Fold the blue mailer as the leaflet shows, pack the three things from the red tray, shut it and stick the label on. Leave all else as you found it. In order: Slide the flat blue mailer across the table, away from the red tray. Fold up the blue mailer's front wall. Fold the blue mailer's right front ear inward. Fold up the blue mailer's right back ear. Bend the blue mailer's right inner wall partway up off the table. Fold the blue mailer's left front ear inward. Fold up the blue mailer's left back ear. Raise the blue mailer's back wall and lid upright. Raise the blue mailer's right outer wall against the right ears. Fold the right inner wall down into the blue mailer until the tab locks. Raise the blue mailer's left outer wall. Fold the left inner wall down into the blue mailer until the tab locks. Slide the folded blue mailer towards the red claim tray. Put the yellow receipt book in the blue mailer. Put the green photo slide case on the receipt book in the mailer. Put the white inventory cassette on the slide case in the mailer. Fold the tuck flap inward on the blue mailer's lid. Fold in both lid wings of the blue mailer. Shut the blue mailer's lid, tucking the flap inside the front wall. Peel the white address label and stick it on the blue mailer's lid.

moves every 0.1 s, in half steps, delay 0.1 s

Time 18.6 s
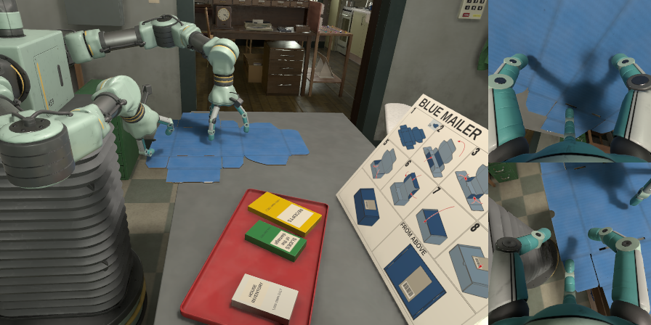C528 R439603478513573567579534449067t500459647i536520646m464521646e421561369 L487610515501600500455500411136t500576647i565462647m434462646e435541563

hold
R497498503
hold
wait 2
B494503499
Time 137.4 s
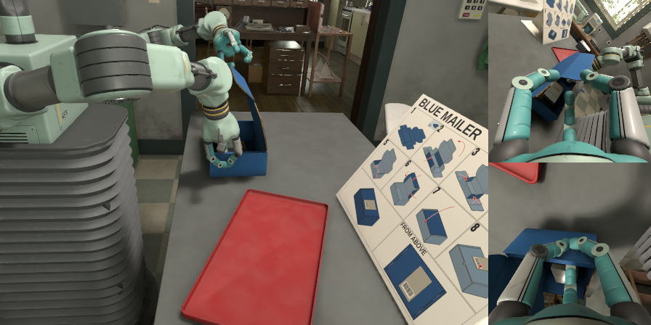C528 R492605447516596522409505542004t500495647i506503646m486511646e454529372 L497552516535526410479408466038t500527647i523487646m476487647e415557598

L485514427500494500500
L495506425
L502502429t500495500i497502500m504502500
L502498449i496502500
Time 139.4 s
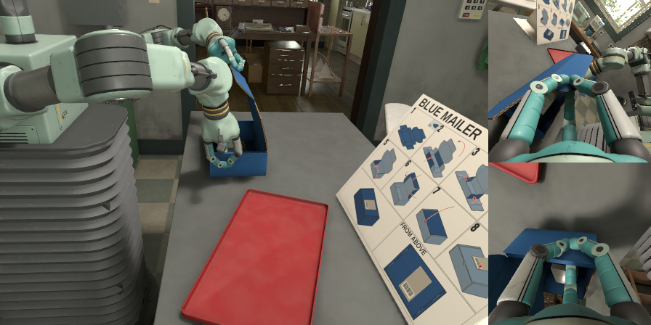C528 R492605447516596522409505542004t500495647i506503646m486511646e454529373 L495555499538526411480408465002t500507648i507496647m490494647e420556595

Lt500480487
Li478513482
R497510497499500501500 L499498499500500497500
R499510496 L501504499503502480500
R500510494499502501500 L506512497505502463500
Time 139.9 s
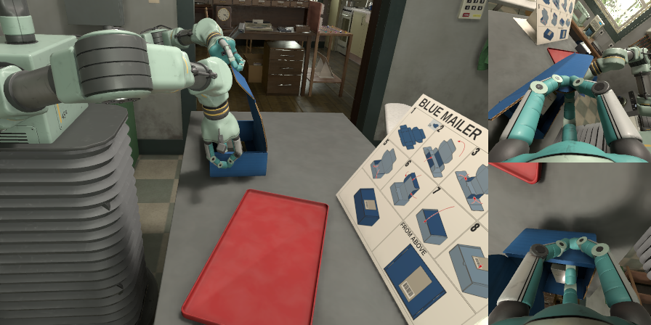C528 R492605447516596522409505542004t500495647i506503646m486511646e454529373 L495555499538526411480408465000t500506646i506497646m491495647e420556595

R500510494499504501500 L508518497507502448500
R501510493 L510522496507502442500t500479486i476514480m528516478
R501510493499504501500 L516522496507502439500t500478484i475514478m529517476
R503510491500504503500 L520524497507504439500
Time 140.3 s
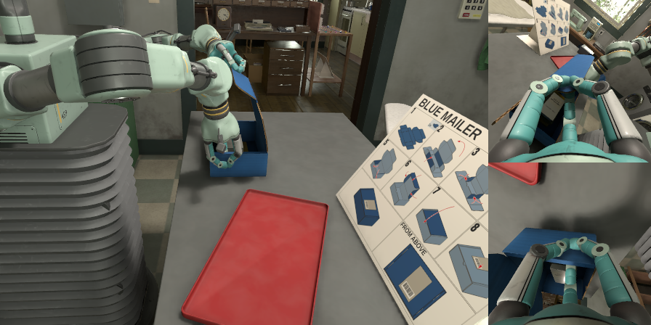C528 R492605447516596521410506543004t500495647i506503646m486511646e454529373 L496557498542519411459416463000t500506647i506497646m491495647e419561595

R503510491501504501500 L524526498507504439500
R503510491501504501500 L527528498505502441500
L527530501505500441500
L525530503505500441500
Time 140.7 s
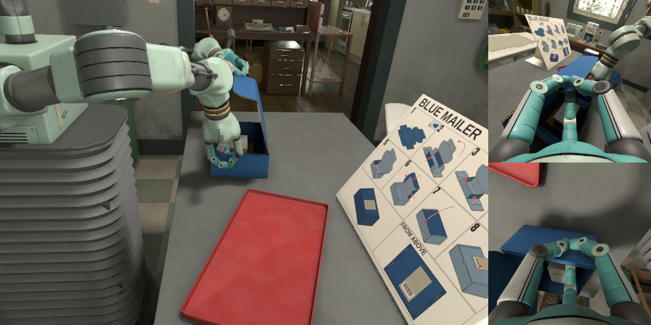C528 R493605446517596521411505546004t500495646i505503645m485511646e454529372 L499561497544507410433436462000t500506646i505497645m491496646e420573593

L524532504507500439500
R497510494 L523534505505500438500
L523534505505498438500
L523534505504498439500
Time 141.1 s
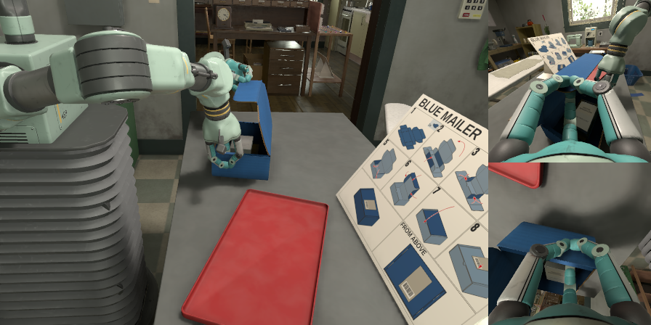C528 R493605446517596521411505546004t500495646i504504645m484510646e454529372 L503565497543495410416462462000t500507646i505498645m491496646e422588588

L526534508504496439500
L526532508504496442500
L520526508503496458500
L513516510e505534469
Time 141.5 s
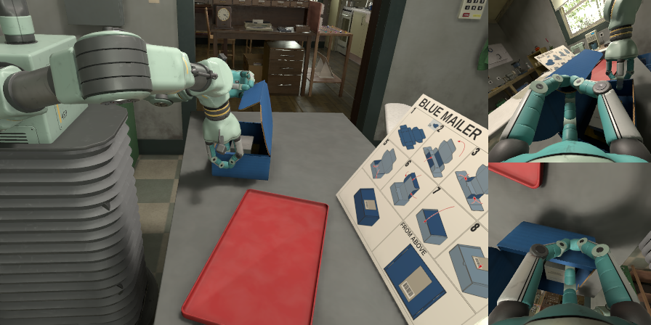C528 R493605446517596522411505546004t500495646i504504645m484510646e454529372 L506570497539482410408493462000t500507646i506498645m491496646e423603578

R497510494497500503500 Le503516486
hold
hold
hold
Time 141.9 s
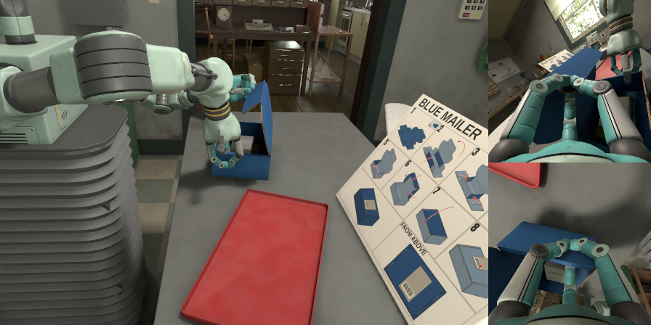C528 R493605446517596521411505546004t500495646i504504645m484510646e454529373 L507571497537479410408503461000t500507646i506499645m492496647e423607574

L509512508e501512487
L513520510e503524475
L513522510e503524475
L507514510501500504500t500482490i479509485m523513484e501512487
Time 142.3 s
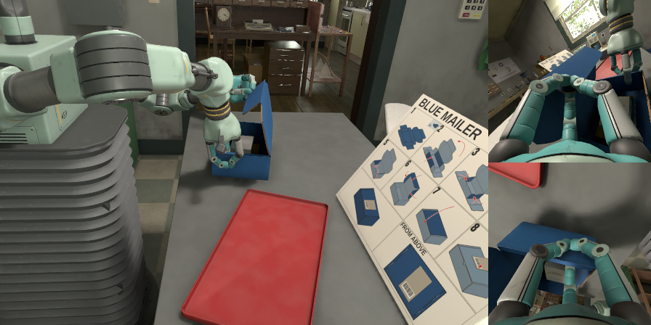C528 R493605446517596521412505546004t500495646i504504645m484510646e454529373 L508572497537478410408503461000t500507646i507499645m492496647e424609572

R496508493499498501500 L494496509503506520500t500494497i492503496m508505496
R497508494499496501500 L480478506503514537500t500501500i499499500m499500500
L470466504500516551500t500502499i501498500m498500499
R497506494499494501500 L465460502499514558500t500502499i502497500m497499499
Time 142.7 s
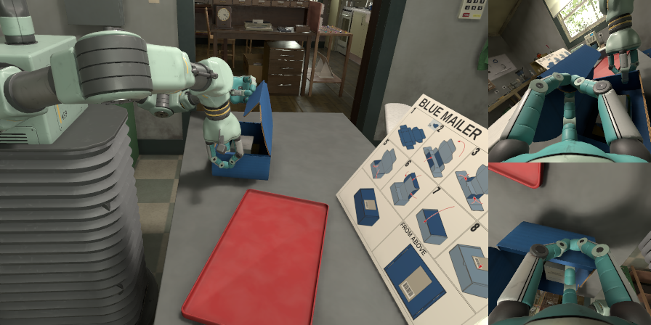C528 R493605446517596521411506546004t500495646i504504645m484510646e454529373 L507572497536482408407496464002t500509647i508500646m491495648e424608572

R497506494500494503500 L460460500499508561500t500503499i503497499m496498499
R497504494500494503500 L460462500500500562500t500512499i511491500m490494499
R499504496500494503500 L463466500500494562500t500521499i516487501m486491500
R497502497500494500500 L466468500500490562500t500521499i513489501
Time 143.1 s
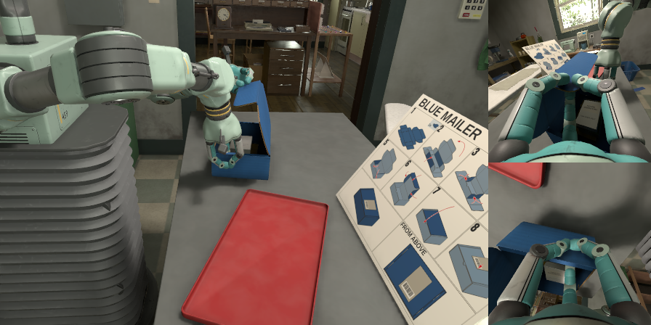C528 R493605446516596521410505544004t500495646i505504645m484510646e454529372 L502567497535493406411466470012t500514646i512496645m487493646e423598581

R499502499500492500500 L472468500498490562500t500512500
R499500499 L477468500498490562500t500501500
R499500499500494500500 L480470500496490564500t500496501
R499498499500494500500 L483472506496490561500t500496501
